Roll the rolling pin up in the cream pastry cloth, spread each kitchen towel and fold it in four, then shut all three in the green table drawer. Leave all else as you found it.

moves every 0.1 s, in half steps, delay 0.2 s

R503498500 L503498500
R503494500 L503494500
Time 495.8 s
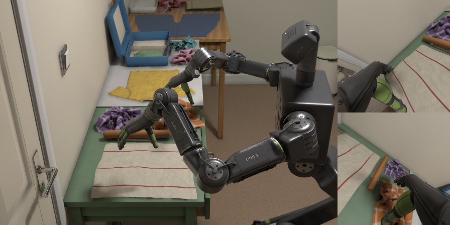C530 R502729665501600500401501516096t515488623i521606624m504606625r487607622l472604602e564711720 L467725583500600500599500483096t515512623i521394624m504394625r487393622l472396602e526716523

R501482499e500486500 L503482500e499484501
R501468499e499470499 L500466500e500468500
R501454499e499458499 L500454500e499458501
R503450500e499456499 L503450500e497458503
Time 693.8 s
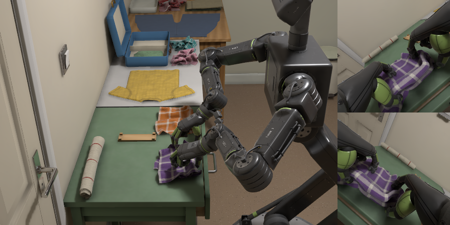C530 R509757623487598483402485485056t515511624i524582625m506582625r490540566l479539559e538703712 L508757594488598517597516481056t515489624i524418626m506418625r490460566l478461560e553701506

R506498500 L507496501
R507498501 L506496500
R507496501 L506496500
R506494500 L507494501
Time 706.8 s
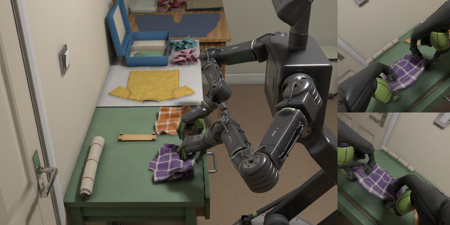C530 R513748623488598483403485481030t515524624i524569625m507569625r491540566l479539560e539702713 L513748591488598517596516479030t515476624i524431626m506431625r491460566l479461559e557697502

R475488479507464498500 L483496451494534500500
R475490479508464497500 L482494452494534500500
R473490479510464498500e483458489 L482494452494536500500
R474490481510464498500 L482496452494536500500
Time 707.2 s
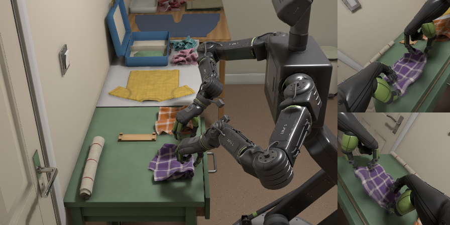C530 R508746619493599487410488458030t515524624i524569625m507569625r490540566l479539560e536695714 L510746582492598516590514458030t515476624i524431626m506431625r491460566l479461559e566689495

R475490479507464498500 L482496452494534500500
R475492477507464498500 L483494454494534500500
R475494471507462498500 L482494452493536502500
R475496462506462500500 L482494452493536502500e499484499
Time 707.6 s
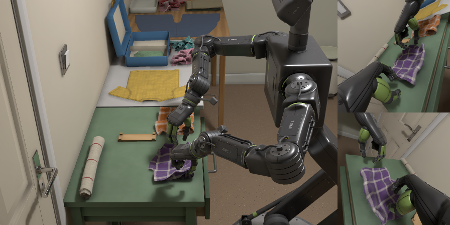C530 R502744615497600493425493435030t515524624i524569625m507569625r491540566l479539560e533686710 L506745572496599513576512436030t515476624i524431626m506431625r491460566l479461559e571682491

R475500454503464503500 L483496454494536500500
R475502451503464503500 L485494455494536500500
R476502450503462503500 L485496455494538500500
R475502448503462503500 L485494455494538500500
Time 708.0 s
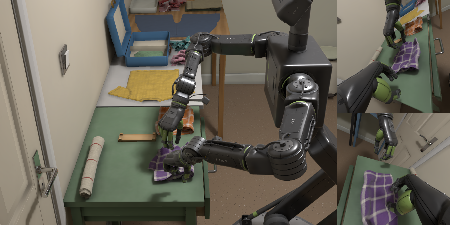C530 R496744606499600497446497416030t515524624i524569625m507569625r491540566l479539560e528681702 L501745560498600510556509418030t515476624i524431626m506431625r491460566l479461559e572679491

R475504448503462503500 L485494455494536500500
R475504451503462503500 L483494457493534502500
R476506452503466503500 L483496457493534502500
R481512457501470501500 L485496461494532500500
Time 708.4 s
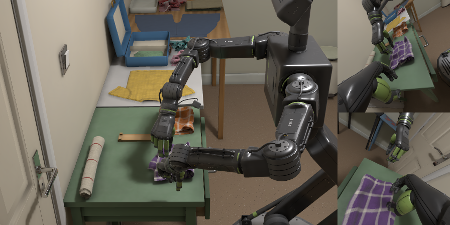C530 R490745595498600499471499404030t515524624i524569625m507569625r491540566l479539560e525683688 L497744550500600506532506405030t515476624i524431626m506431625r491460566l479461559e568680492

R486522465501480501500 L491496472497524500500
R489528473500490503500 L495496485497514500500
R494524483500496503500 L498496493497506500500
R498518493
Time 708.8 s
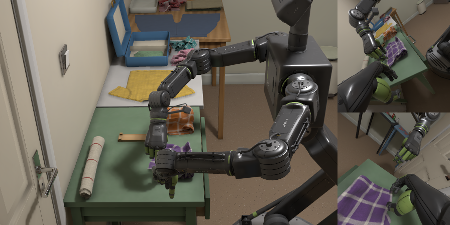C530 R485748585498600500492500400030t515524624i524569625m507569625r491540566l479539560e524689673 L494744541500600503510503401030t515476624i524431626m506431625r491460566l479461559e563681495

hold
R501500501
hold
R501498501
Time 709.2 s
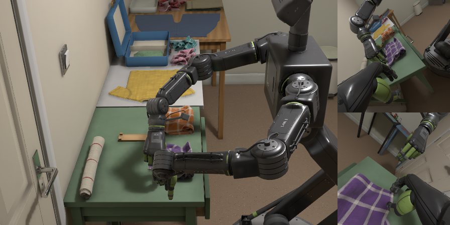C530 R484753582497600500494500400030t515524624i524569625m507569625r491540566l479539560e525692669 L493743540500600502507502400030t515476624i524431626m506431625r491460566l479461559e562681496

R503496503t500497500i500503500m500503500 Lt500506500i500493500m500494500
R503490514499498499500 Lt500507500i500492500m500492500
R502480530499496499500e495486523 Lm500494500
R501474554500496497500 L502498516
R502472576500496497500 L499500533
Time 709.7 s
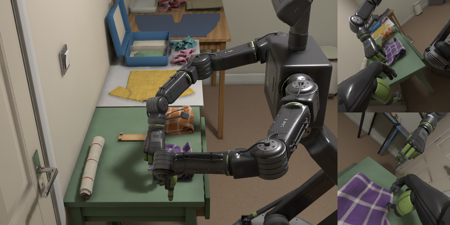C530 R484752584498600500495500400035t515522624i524572625m507572625r491540566l479539560e525692670 L493744540500600502507502400042t515481624i524424626m506424625r491460566l479461559e562681496

R504478592498496496500 L496502560501502501500e476500513
R505486599 L494504582501504501500e467502521
R507496597 L492506595e462504525
R508502590 L491506599501502501500e457508531
